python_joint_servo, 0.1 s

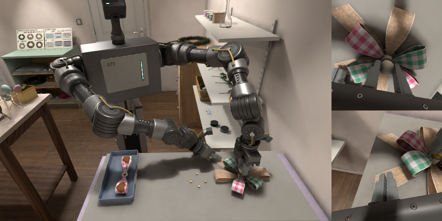R joints 78 -14 -112 68 -18 -12 -104, 525 280 36, 25 73 -64, 96 -11 25, 3. L joints 102 21 -133 65 -58 26 -151, 647 305 73, 0 0 -100, 95 -31 0, 26. Torso joints 767. Base. Camera 1022 -162 688, -79 31 -53, 39 92 -4
right.servo_j([1.359, -0.240, -1.951, 1.189, -0.311, -0.211, -1.819])
right.gripper.move(0.003)
left.servo_j([1.781, 0.362, -2.321, 1.136, -1.013, 0.449, -2.629])
left.gripper.move(0.026)
torso.move(0.767)
base.move(0.000, 0.000, 0.000)

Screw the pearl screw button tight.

right.servo_j([1.357, -0.244, -1.955, 1.180, -0.316, -0.207, -1.820])
right.gripper.move(0.007)
left.servo_j([1.792, 0.349, -2.362, 1.134, -0.984, 0.479, -2.771])
left.gripper.move(0.041)
